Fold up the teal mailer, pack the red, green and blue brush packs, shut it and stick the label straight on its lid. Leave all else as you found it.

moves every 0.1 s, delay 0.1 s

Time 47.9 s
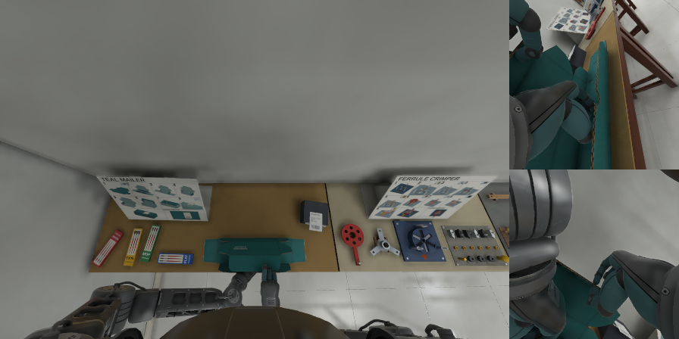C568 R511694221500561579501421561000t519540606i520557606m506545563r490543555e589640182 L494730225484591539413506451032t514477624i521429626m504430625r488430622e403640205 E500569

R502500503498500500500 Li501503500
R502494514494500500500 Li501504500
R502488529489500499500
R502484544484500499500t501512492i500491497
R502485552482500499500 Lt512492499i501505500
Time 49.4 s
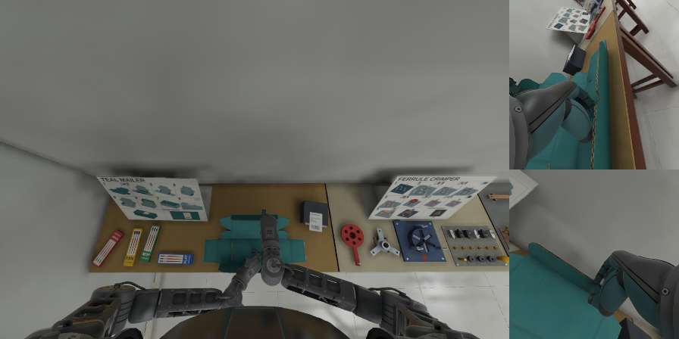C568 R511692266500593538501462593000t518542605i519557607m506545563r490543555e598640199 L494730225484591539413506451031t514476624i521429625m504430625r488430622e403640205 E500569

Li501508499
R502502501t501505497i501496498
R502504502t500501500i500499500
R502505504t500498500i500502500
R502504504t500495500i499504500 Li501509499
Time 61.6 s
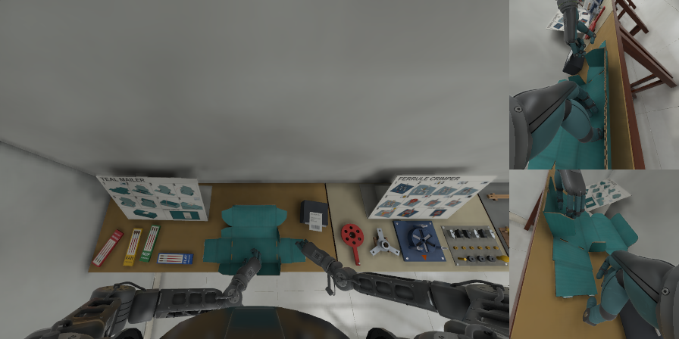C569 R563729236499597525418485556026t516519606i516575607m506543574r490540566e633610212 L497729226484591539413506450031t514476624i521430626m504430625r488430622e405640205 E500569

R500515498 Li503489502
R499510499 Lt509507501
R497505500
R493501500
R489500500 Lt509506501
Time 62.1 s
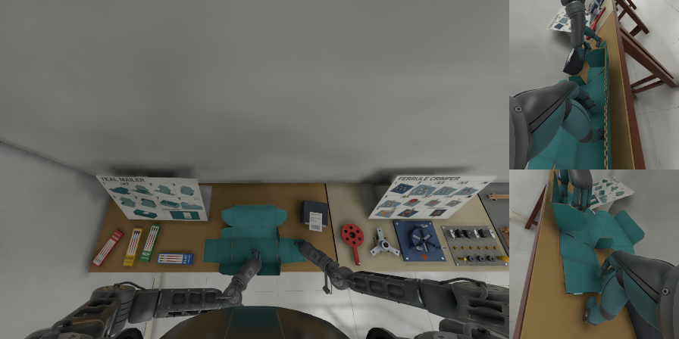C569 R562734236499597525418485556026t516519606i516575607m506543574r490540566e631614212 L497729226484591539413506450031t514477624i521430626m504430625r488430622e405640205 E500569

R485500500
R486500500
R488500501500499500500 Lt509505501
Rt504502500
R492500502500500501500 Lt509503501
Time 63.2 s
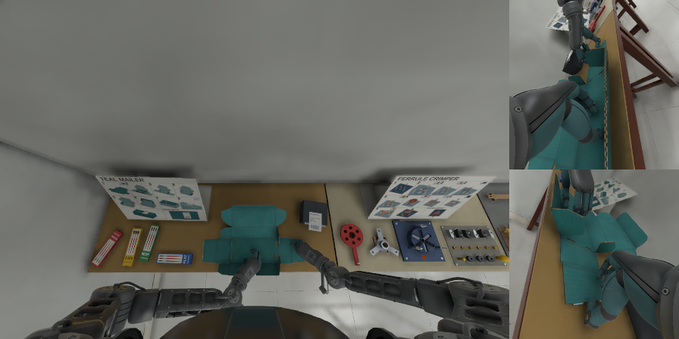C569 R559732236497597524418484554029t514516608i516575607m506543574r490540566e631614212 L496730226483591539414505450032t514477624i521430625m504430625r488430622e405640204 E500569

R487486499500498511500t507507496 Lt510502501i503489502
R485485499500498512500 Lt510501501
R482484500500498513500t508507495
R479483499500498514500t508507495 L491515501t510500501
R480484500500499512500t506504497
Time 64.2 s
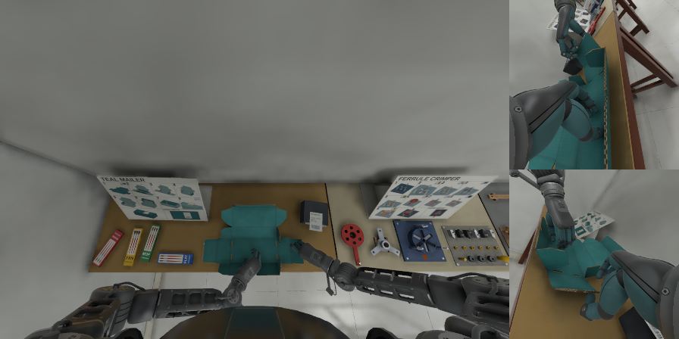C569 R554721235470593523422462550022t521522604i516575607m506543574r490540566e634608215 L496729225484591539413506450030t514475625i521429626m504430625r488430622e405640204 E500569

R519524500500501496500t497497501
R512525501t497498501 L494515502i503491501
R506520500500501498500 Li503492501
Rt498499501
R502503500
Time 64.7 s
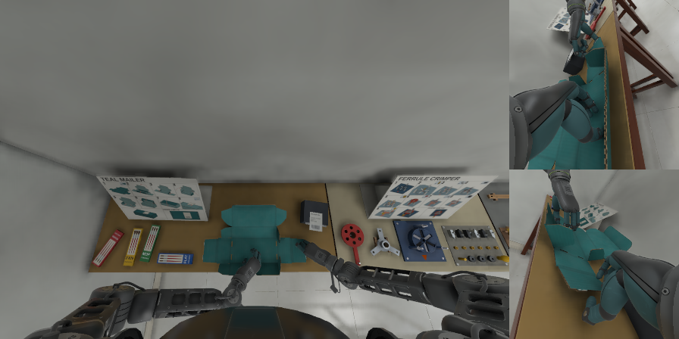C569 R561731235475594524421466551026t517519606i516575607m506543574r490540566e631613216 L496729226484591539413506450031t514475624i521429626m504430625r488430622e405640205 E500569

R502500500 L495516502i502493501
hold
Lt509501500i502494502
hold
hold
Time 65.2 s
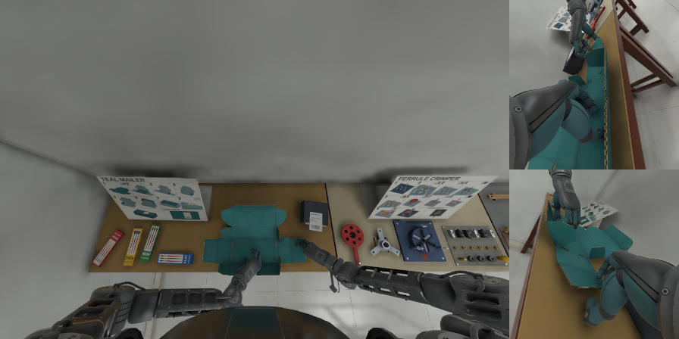C569 R561731235475594524421466551026t516518607i516575607m506543574r490540566e631613216 L496730226484591539413506450032t514477624i521430625m504430625r488430622e405640205 E500569

R493500500 Li502493502
R486499501500499501500
R482496501500499503500
R485492501500499505500 Lt510499501
R486487500500499505500
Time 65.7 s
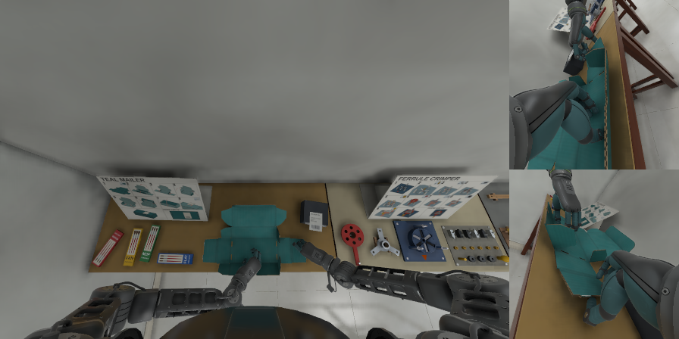C569 R556730236473593524421464550026t516518607i516575607m506543574r490540566e630614216 L496729226485591539413507451032t514477624i521430626m504430625r488430622e405640205 E500569

R486483500500498505500 Lt510498500
R485479500500498504500 Lt510498500
R484475500500499504500 Li502494501
R480472500
R475470499500500500500
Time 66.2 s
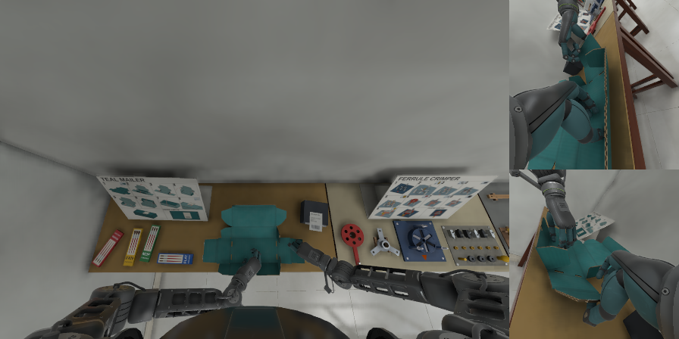C569 R548720236466591523423459549026t516518607i516575607m506543574r490540566e633610216 L496729226484591539413506451032t514477624i521430626m504430625r488430622e405640205 E500569

R467471499500501497500t501501499
R460474500500501495500
R454480500500502494500e491514493 Lt510497500
R452486500500502494500t502502499r500499500e485522498
R457493500500502494500
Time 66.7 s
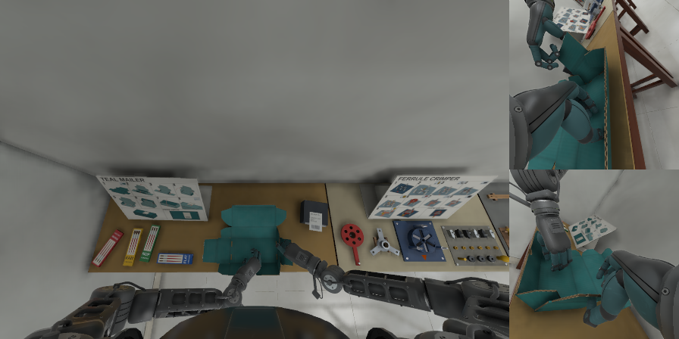C569 R530708236473593524421464550028t515517608i516575607m506543574r490541566e631614213 L496729226484591539413506450032t514477624i521430625m504430625r488430622e405640205 E500569

R467498499500501495500t502503498 Li502495501
R490497500500501496500 Lt510497500
R514493500500501497500
R536491501500501496500t502501499 Lt510497501
R544490500500501496500 Li502497502
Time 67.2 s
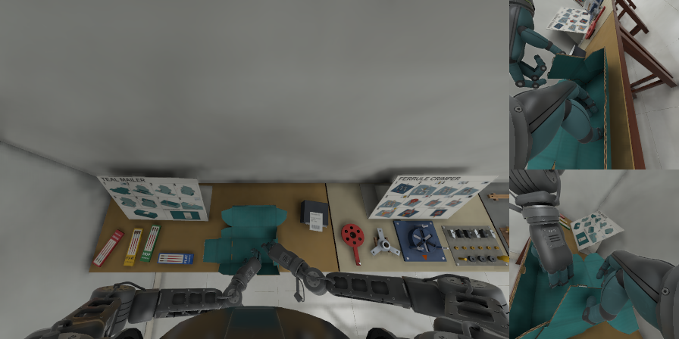C568 R522705235481595524420470552025t517520606i516575607m506543574r490540566e628614212 L494730225484591539413506451031t514476624i521429625m504430625r488430622e403640205 E500569

R546490498500502496500t501500500 Li502497502
R544488495500502495500t499498501 Li502498501
R534485491500501495500t498498501 Li502497501
R523483489500501495500 Li502497501
R512489492 Lt510497499
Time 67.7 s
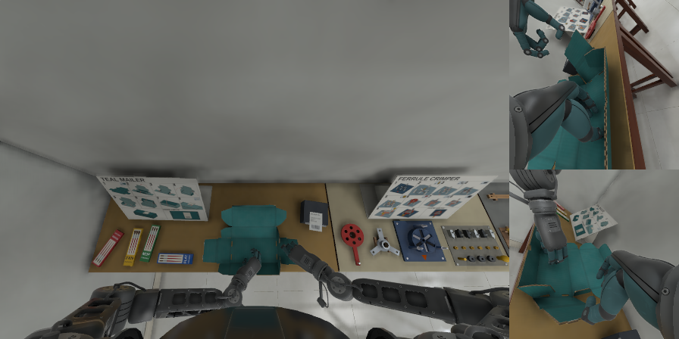C568 R542698232489596525419477554026t517519606i516575607m506543574r490540566e638598208 L494730225483591539413505451031t514476625i521430626m504430625r488430622e403640205 E500569

R505495497 Li502498501
hold
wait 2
Rt500500501i500501502
Rt501495508i498507510
Rt502486515i498518516 Lt511495500
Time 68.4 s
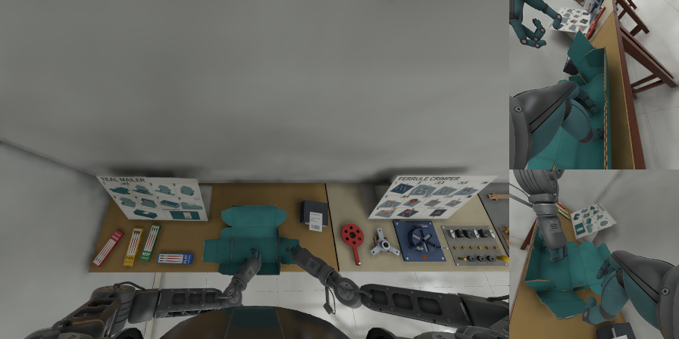C568 R544697232490596525419478554027t517518607i516576609m506543574r490540566e638597208 L494730225484591539413506451031t514477624i521430626m504430625r488430622e403640205 E500569

Rt500476516i499524514 Li502498501
Rt498475509i501518507
Rt499483502i501508501
Rt498493499i501504499
Rt499498499
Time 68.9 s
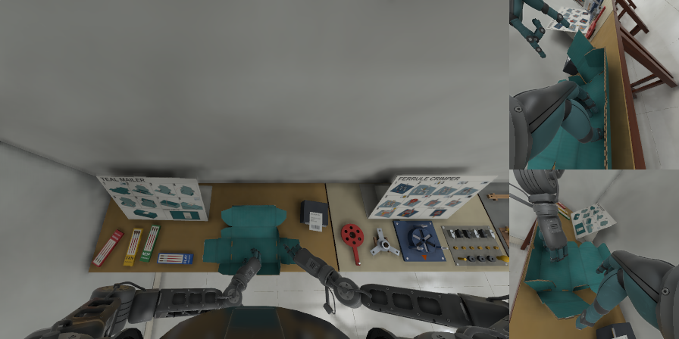C568 R544697232490596525419478554069t517489624i515602625m506543574r490540566e638597208 L494730225484591539413506451031t514476625i521430626m504430625r488430622e403640205 E500569

Ri500503499 Li502499501
R496502500498504500500t499511501i499488501 Lt511495499
R489504500494510501500t499517501i499488501
R483506499491515502500t500516501i500487501e490521504
R481507499490517503500t500513500i500489500 Lt511494499
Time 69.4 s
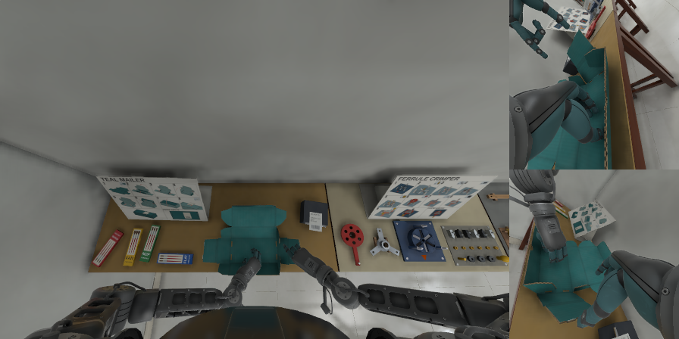C568 R541698232491597521424480562052t515501624i515593625m506543574r490540566e636601208 L494730225484591539413506451031t514477624i521430626m504430625r488430622e403640205 E500569

R481507500490517503500t500513500i500488500
R481507499490517503500t500512500i500489500 Li501499500
R482507499490517503500t500505500i500494500 Lt511494499
R482507499490517502500t500502500i500495500 Li501500500
R482507500491516502500t500502500i500496500
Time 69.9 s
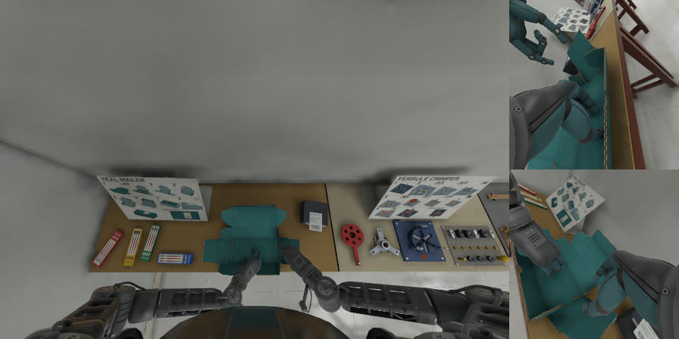C568 R531702231490599506446490584030t515516624i515579626m506543574r490540566e629614208 L494730225484591539413506451031t514476624i521429625m504430625r488430622e403640205 E500569

R483508500492514502500t500499500i500498500 Lt511494500
R485510501494511502500t500506499i501492499m500500499r500500499
R486512501495509502500t500499500i500499500m500500501r500501500 Li502502501
R487514501496507501500t501506499i501494499m500500499r500500499
R488516503t500499500i500503500m500500501r500500501e486515503
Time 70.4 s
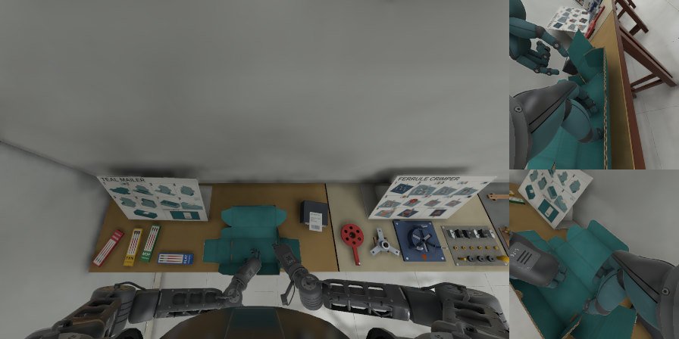C568 R523707230487599496465499594024t515519624i515573625m506543574r490540566e621623207 L494730225483591539413505451031t514476624i521429625m504430625r488430622e403640205 E500569

R490517503499502500500e487513505
R491518504 Li501502501
R493519502 Lt511493499
R494521502
R495523501
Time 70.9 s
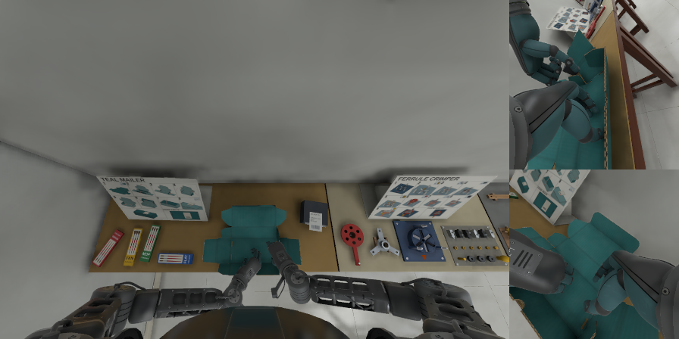C568 R518716232487599495468500595026t515519624i515575625m506543575r490540567e615629208 L494730225484591539413506451031t514477625i521430626m504430625r488430622e403640205 E500569

R497525501
R498525500
R499525500 Li502502500
R499520500
Lt512492498
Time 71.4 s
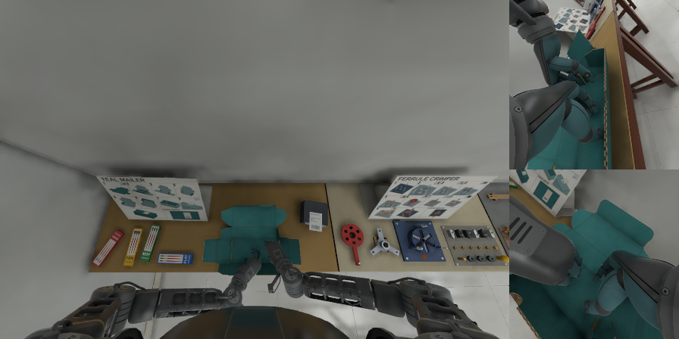C568 R516729232487599495468500595026t515518624i515575625m506543575r490540567e609633207 L494730225484591539413506451031t514476625i521430626m504430625r488430622e403640205 E500569

hold
R501500500
hold
Lt511491499
R501503500
R501505500 Li501503500
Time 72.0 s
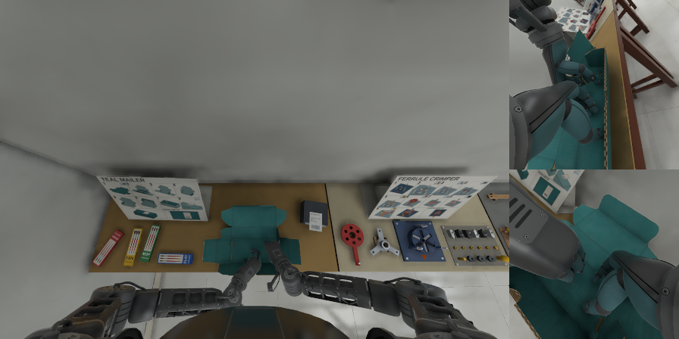C568 R516730232487599495468500595026t515518624i515575625m506543575r490540567e609634207 L494730225484591539413506451031t514476624i521430625m504430625r488430622e403640205 E500569

R501505500
hold
Rt500500501
Lt512491499i501503501
Rt500505500i500496500m500500498r500500498
R501504500t501509499i501492499m500500497r500500497 L493511501
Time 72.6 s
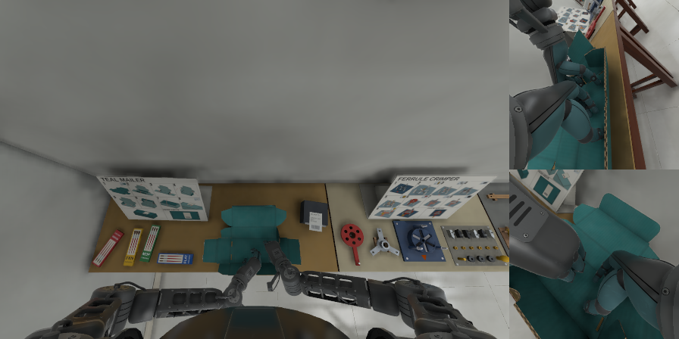C568 R516730232487599495468501595024t514519624i515573625m506543574r490540566e608634207 L494730225484591539413506451031t514476625i521431626m504430625r488430622e403640205 E500569

R501506500t501500500i500501500m500501500r500500499 L493502501i501503500
R501508500m500500501r500500501 L490493503497498500500t511501499i501495500m500492500r500493500
R500510501m500500502 L492491503497497498500t507506500i501494499
R501511500t501499501i499505501 Lt498511501i500492500m500494500r500494500
R501513500t501499501 Lt491509501i499496500
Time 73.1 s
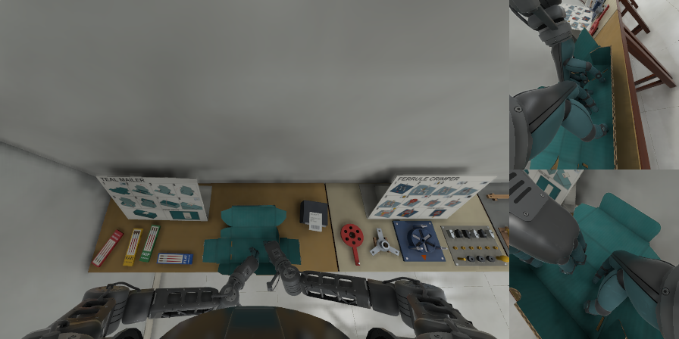C568 R516730232487599494468501595024t514518624i515572625m506543574r490540566e608634207 L492727226484592536415505448038t525477624i522425626m504423625r487423622e400638205 E500569

Ri499506501 Lt491507500i499498500
Rt502499501i499507501
R502514500i499508501 Lt497502500
L498493500499499497500
Ri500509501 L497484501497497494500
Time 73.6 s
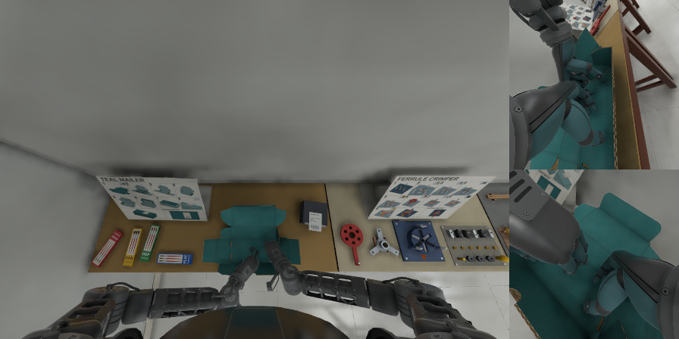C568 R516730232487599494467501595024t514518624i515571625m506543574r490540566e608634207 L492726226486593535415507447046t515484624i521423626m504423625r487423622e399638205 E500569

Rt503499501i499510501 L491476503494494490500
Ri499511502 L484473505492492487500
L478473507491490486500
Ri499512502 L477474507490489486500
Ri499513501 L477479505490487488500
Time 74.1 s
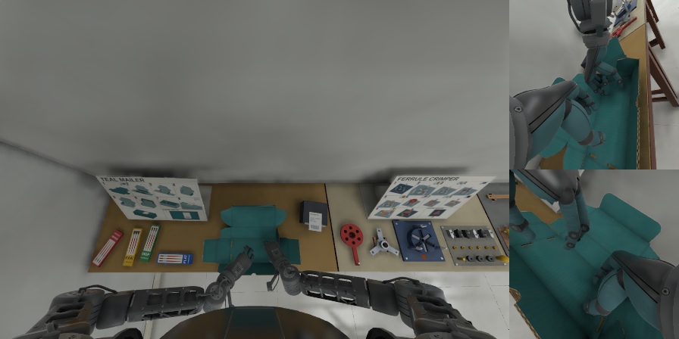C568 R516730232486599495467501595024t514518624i515571625m506543574r490540566e608634207 L485713228503598520427516433046t515484625i521423626m504423625r487423622e385629204 E500569

Rt504500501i499514501 L476484503491485490500
Ri499515501 L475491501492483493500e484484496
Ri499515501 L475495499492482495500
Ri499516501 L475498499492482496500
R501514501t504498502 L475499498492481496500
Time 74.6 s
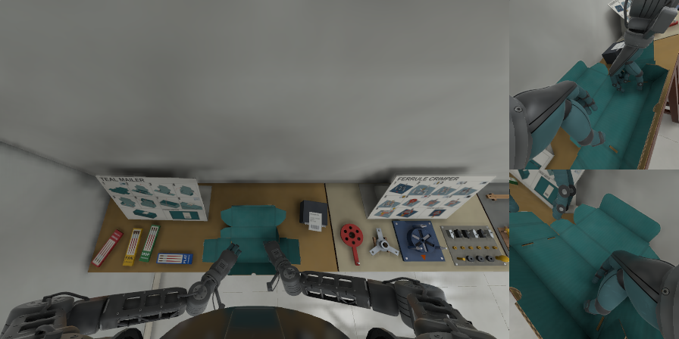C568 R516730232487599495467501595023t514519624i515572625m506543574r490540566e608634207 L473709228510599508452511413046t515484625i521423626m504423625r487423622e377620202 E500569

Ri498517500 L474500495492481496500
R501514501i499517500 L470502492492482497500
Rt505498501 L465507483494487498500
Ri500504500 L463514473496492499500
Rt504500500i500494500 L470523471
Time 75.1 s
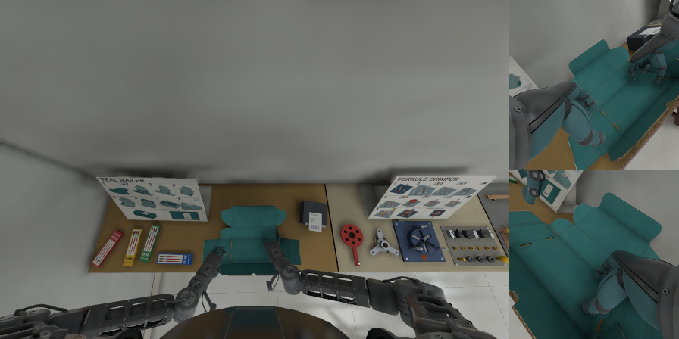C568 R516730232487599493467502594034t515517625i514588626m506543574r490540566e608634208 L460712221513599500473504404046t515484625i521423626m504423625r487423622e372613197 E500569

Rt504501500i500491500 L483529478
Ri501489500 L496531488e511515497
Rt505503500i501487500 L504530493500500500500e515519499
Rt505504500i501486500 L509522501
Rt504505500i501485500 L512511508
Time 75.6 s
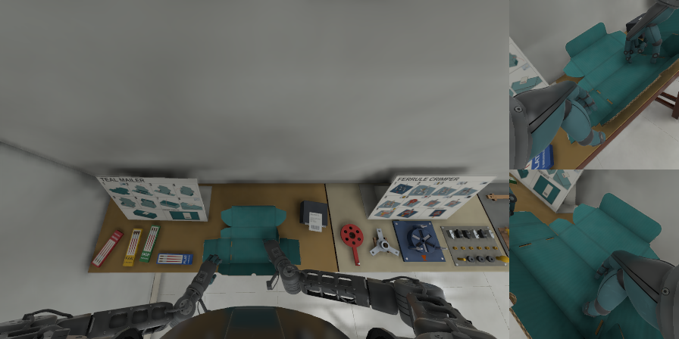C568 R516730233487599494467501594035t515514625i514583626m506543574r490540566e608634208 L457725216514599500474504404046t515484625i521423626m504423625r487423622e376618195 E500569

Rt504507500i501485499 L513500515
Ri502484499 L513493520
Rt505509499i502485498 L513489522
Rt505509499i502488498 L515488524
Rt504510499 L520490520
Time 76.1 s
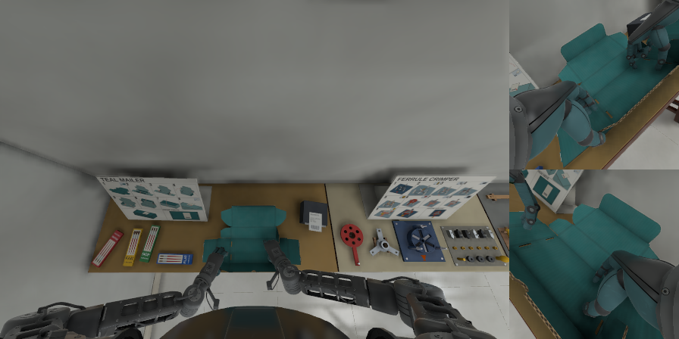C568 R516730232487599494467501595025t515517624i516570624m506543574r490540566e608634208 L465723226513599500474504404048t513486625i521423626m504423625r487423622e378621198 E500569

Rt504509500i500494499 L526494516t501497500
R501512498t504508500i500497500 L529500507t503497500e517518504
R501513498t504509500i499499500 L528506499e520519502
Ri500500501 L521510493t504496500
Ri500501501 L514511490
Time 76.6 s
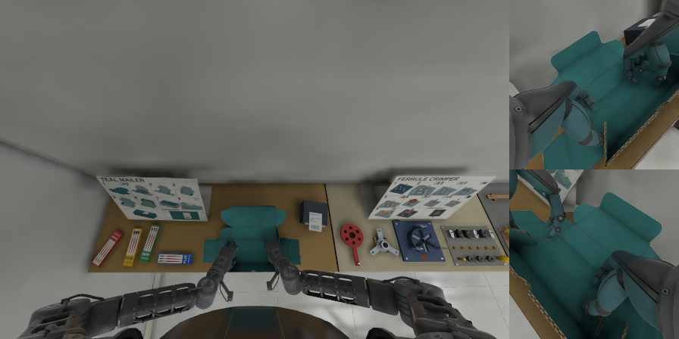C568 R516730232487599494467502594024t515518624i516569624m506543574r490540566e608634208 L478724228514599500474504404044t514482624i521423626m504423625r487423622e386629200 E500569

Rt505509500i500503501 L507512488
Ri499504501 L504512488t503500500
Ri499505501 L500503495t502501500
Rt505508500i499506501 L495491503t502504500
Ri499507501 L490481511t501506500
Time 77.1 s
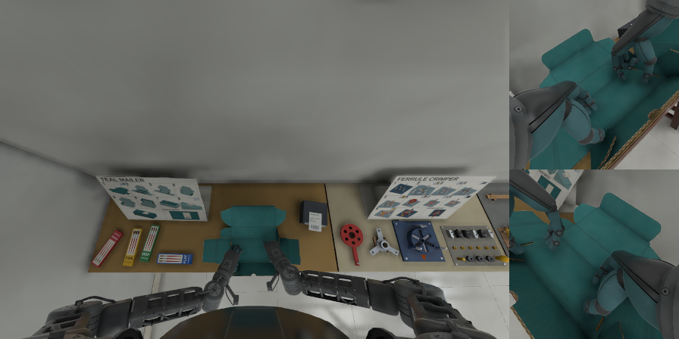C568 R516730232487599494467501594023t515519624i516570625m506543574r490540566e608634207 L480726226514599500474504404042t517480624i521423626m504423625r487423622e388631198 E500569

Ri499507501 L488477515
Ri498508501 L485475518498499498500t499504500
Rt505507501 L483475520494498495500t499501500
Rt505506501i498509502 L476478525490496492500t498499500
L472482528487495491500e472470523
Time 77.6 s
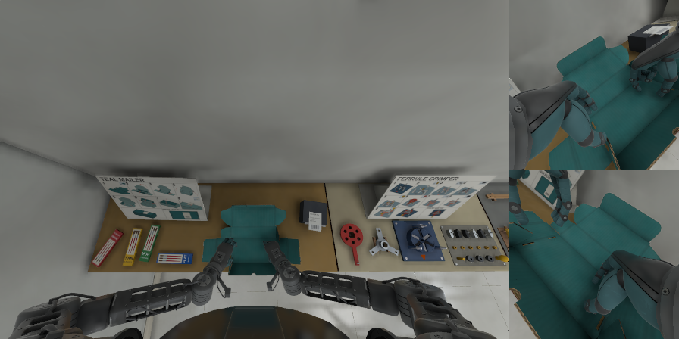C568 R516730232487599494467502594022t514521625i515572625m506543574r490540566e608634207 L473714234520598493476498403047t516485624i521423626m504423625r487423622e378622203 E500569

Rt506504500i499510501 L466492532486496491500
R501514502 L462504534487498492500
R501513502t506503500i499512501 L459513535488498494500
Ri499512501 L459516535488498495500
Ri499513501 L468519528490498496500
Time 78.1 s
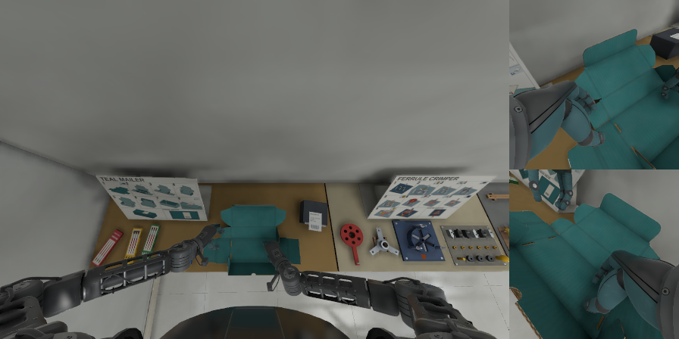C568 R516730232487599494467501594022t515521625i515572625m506543574r490540566e608634207 L454716252533590472480477405046t515483624i521423626m504423625r487423622e369609215 E500569

Rt506502500 L479524518494499497500
Rt506502500i498514500 L493528505497500498500
Rt506501500i498514500 L502528498
Ri498515500 L508520492
Rt507500500 L511509488
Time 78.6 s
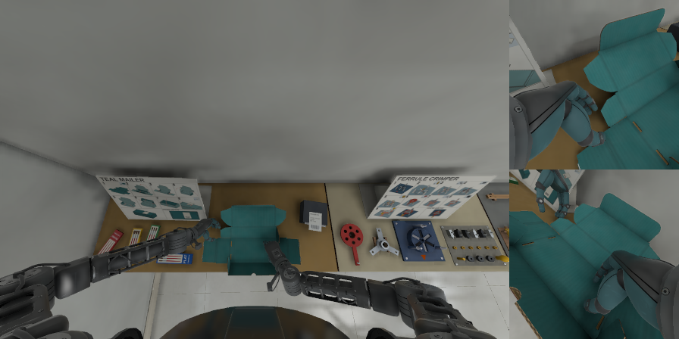C568 R516730232487599494467501594024t515521624i515575625m506543574r490540566e608634207 L453727253536588468480474406046t515483624i521423626m504423625r488423621e373614218 E500569

L512498484
L513492480r500498501e499500493
Rt506500501 L513486480
Ri499510501 L513482481
L518484482
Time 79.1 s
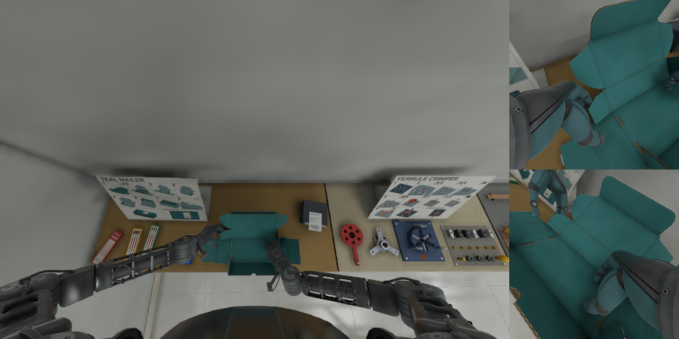C568 R516730232487599495467501594027t515519624i514578625m506543574r490540566e608634207 L459723245535588468480474405046t515483624i521422626m504423625r488422622e373614214 E500569

R501513500i499508501 L524489485i500502499
L527496491
Ri500507500 L527503496
L522509501
Ri500506500 L516512505
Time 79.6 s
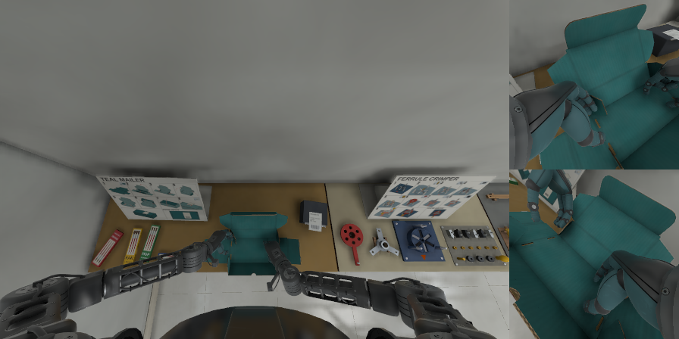C568 R516730232487599495467501594027t516519624i515578625m506543574r490540566e608634207 L473722241536588468480474406045t515483624i521424625m504424625r488422622e378621212 E500569

Ri500505501 L509513506
Rt506500500i500504501 L506513506
L501503503
Ri499504501 L497487500m500498500
Rt505501501 L493474496499500500500r500499500
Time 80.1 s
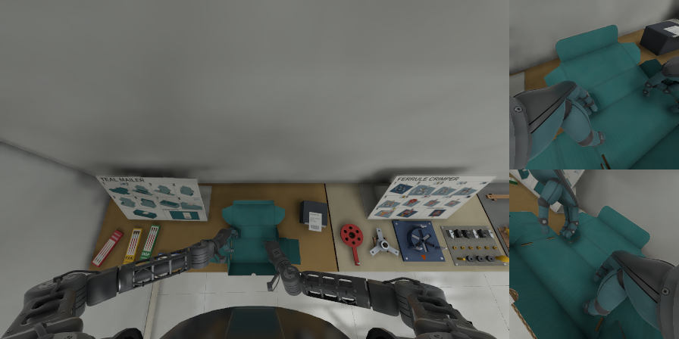C568 R516730232486599496467500594027t516518624i515577626m506543574r490540566e608634207 L474722242536588468480474405045t515483624i521424625m504423625r488422622e380624213 E500569

Ri499504501 L490469495t500503500i500496500m500496500r500497500e482480502
L481467494t500515500i500484500m500486500r500486500e477473500
Ri500504500 L470467493t501522501i500474501m500476501r500479500e473464497
Ri500503500 L467475493t500531495i500468494m500467495r500473497
Rt504502500 L474487497t500530491i500470487m500467488r500464486
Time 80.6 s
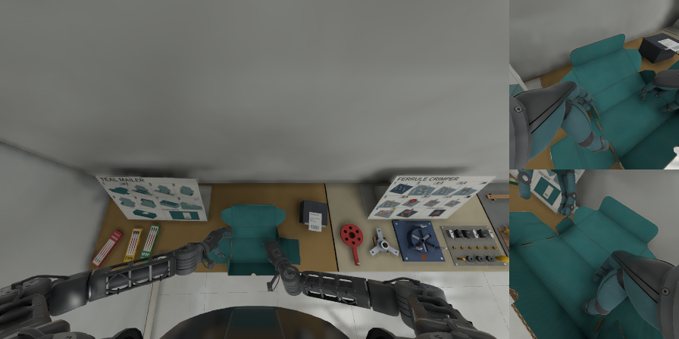C568 R516730232487599495467500594027t516518625i515577626m506543574r490540566e608634207 L464708240535588468480474406093t515506625i521397625m504398625r488401622e369609212 E500569

L486497500t499528485i500472483m500478488r500473487
L493500500t499518488i500484489m500488492
Ri499502500 Lt499509493m500492494r500493495
Lt501503496r500496497
Lt501501498i500500499
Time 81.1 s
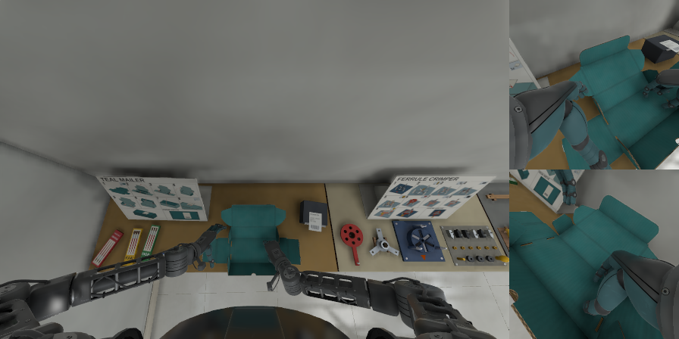C568 R516730232487599495467500594028t515518624i515577625m506543574r490540566e608634207 L461708240536588468480474406096t515534609i521373610m504372611r487372607e367606212 E500569

Rt504503501i500501500 Lr500499499
hold
hold
Rt503503501i500500501 L498500499
hold
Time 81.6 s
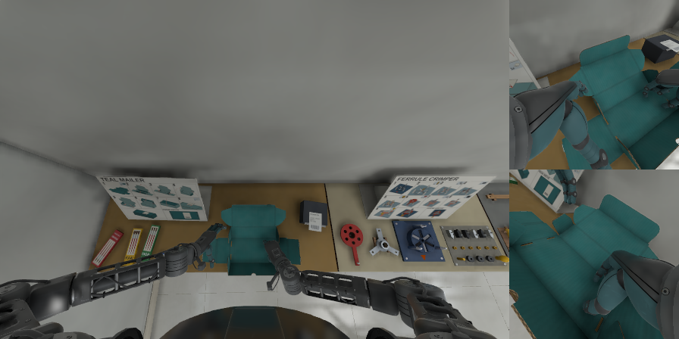C568 R516730232487599494467501595027t515518625i515576626m506543574r490540566e608634207 L461708240536588468480474406096t515534608i521373609m504372610r487371607e367606212 E500569

Ri500499500
Rt503504500
hold
Rt502504500 L497501500
Ri500498501 L492503501
L487504502
L485505503
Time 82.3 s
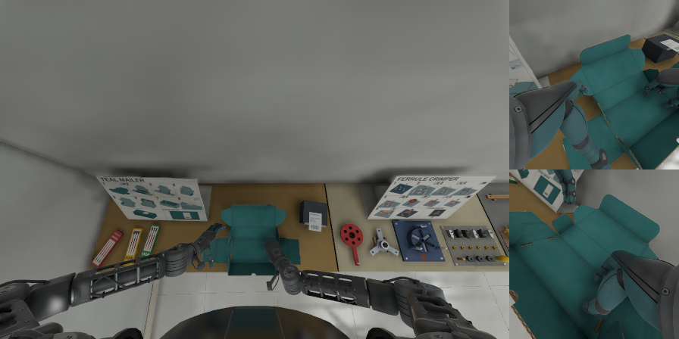C568 R516730232487599495467501595027t515517625i515576626m506543574r490540566e608634207 L459709240536588468480474406096t515534608i521373609m504372610r487371607e367605212 E500569

Ri500498500 L486505503
Rt502505499 L491504502
Ri501498500
Rt502506499
Ri501498500
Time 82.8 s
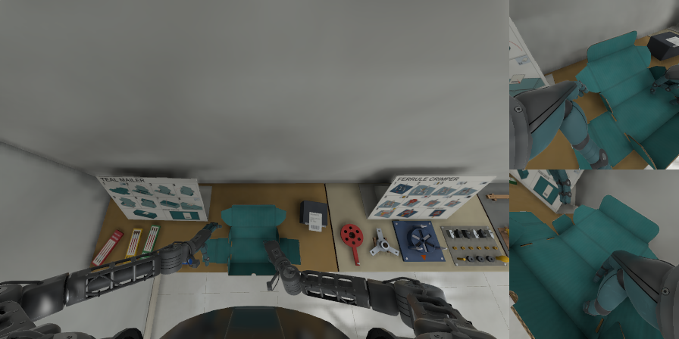C568 R516730232486599495468500595028t515517624i515576625m506543574r490540566e608634207 L455710241536588468480474406096t515534608i521373609m504372610r487371607e366604212 E500569

hold
Rt501507500 L499500499500500499500
L500503499498499497500
Ri500497500 L501506498496497494500
Rt502507500i501496500 L503509499494494489500
